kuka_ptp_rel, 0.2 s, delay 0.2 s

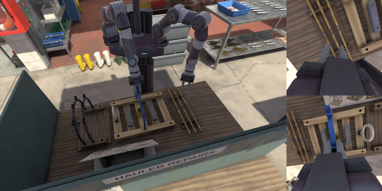R joints -35 37 19 102 -60 6 74, 445 58 293, 32 12 -94, 34 -94 0, 18. L joints 57 42 38 107 -55 -24 -19, 282 398 182, 33 -8 -94, -26 -97 -1, 32. Torso joints 910. Base. Camera 1114 207 1033, -65 -11 -75, -11 99 -5

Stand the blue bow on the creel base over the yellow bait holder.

R: PTP_REL {A1 -0.12, A2 -0.96, A3 4.75, A4 -3.60, A5 -1.78, A6 -0.04, A7 1.90}
R: GRIP(0.2)
